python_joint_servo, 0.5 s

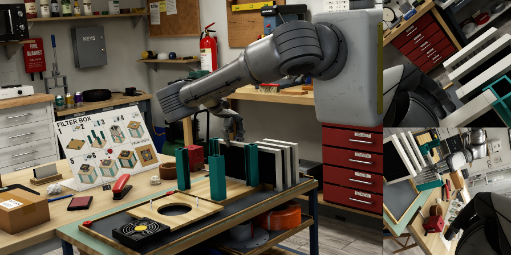R joints 19 68 6 94 104 -77 -87, 624 -522 342, 57 1 -82, 5 100 5, 25, tips 14 22 134, 16 80 135, 7 47 80, -11 43 71. L joints 65 25 -68 90 80 -55 -19, 613 -101 176, 0 0 -100, -1 100 0, 32, tips 15 -26 134, 26 -75 136, 7 -75 136, -11 -45 67. Torso joints 801. Base. Camera -586 1201 617, 72 -66 -21, -69 -72 -7
right.servo_j([0.337, 1.194, 0.113, 1.643, 1.811, -1.338, -1.516])
right.gripper.move(0.025)
right.move_thumb(0.014, 0.022, 0.134)
right.move_index(0.016, 0.080, 0.135)
right.move_middle(0.007, 0.047, 0.080)
right.move_ring(-0.011, 0.043, 0.071)
left.servo_j([1.138, 0.435, -1.182, 1.567, 1.396, -0.954, -0.330])
left.gripper.move(0.032)
left.move_thumb(0.015, -0.026, 0.134)
left.move_index(0.026, -0.075, 0.136)
left.move_middle(0.007, -0.075, 0.136)
left.move_ring(-0.011, -0.045, 0.067)
torso.move(0.801)
base.move(0.000, 0.000, 0.000)

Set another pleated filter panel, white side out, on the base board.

right.move_thumb(0.014, 0.022, 0.135)
right.move_index(0.016, 0.079, 0.135)
right.move_ring(-0.011, 0.044, 0.070)
left.servo_j([1.160, 0.444, -1.168, 1.595, 1.403, -0.976, -0.301])
left.move_thumb(0.015, -0.027, 0.134)
left.move_ring(-0.011, -0.044, 0.070)
